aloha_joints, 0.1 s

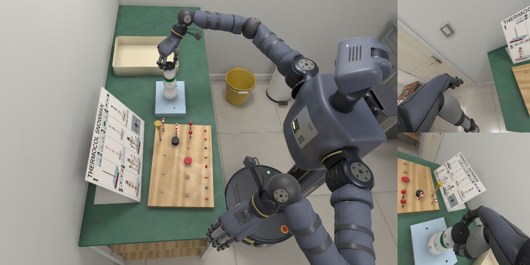R joints 88 69 -77 73 108 -68 -36, 593 -447 253, 3 1 -100, 79 61 3, 49, tips 15 13 124, 24 78 126, 7 78 125, -10 43 56, -22 42 51. L joints 96 69 -65 124 73 -105 70, 462 315 349, 0 0 -100, -92 -38 0, 96, tips 15 12 123, 21 -106 124, 4 -106 125, -13 -107 122, -28 -104 102. Torso joints 691. Base. Camera 619 469 1090, -12 -53 -84, -99 11 7
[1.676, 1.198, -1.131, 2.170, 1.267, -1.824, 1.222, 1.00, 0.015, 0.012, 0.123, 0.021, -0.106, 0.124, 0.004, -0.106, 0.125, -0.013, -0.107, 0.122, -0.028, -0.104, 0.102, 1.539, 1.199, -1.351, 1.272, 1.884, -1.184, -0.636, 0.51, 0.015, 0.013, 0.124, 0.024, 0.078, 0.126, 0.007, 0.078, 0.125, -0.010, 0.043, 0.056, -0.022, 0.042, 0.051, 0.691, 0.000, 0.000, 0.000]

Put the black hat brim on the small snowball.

[1.676, 1.197, -1.131, 2.169, 1.266, -1.825, 1.222, 1.00, 0.015, 0.012, 0.123, 0.021, -0.106, 0.124, 0.004, -0.106, 0.125, -0.013, -0.107, 0.122, -0.028, -0.104, 0.102, 1.525, 1.200, -1.351, 1.274, 1.886, -1.171, -0.642, 0.36, 0.015, 0.023, 0.123, 0.023, 0.072, 0.125, 0.006, 0.072, 0.124, -0.010, 0.043, 0.056, -0.022, 0.042, 0.051, 0.691, 0.000, 0.000, 0.000]
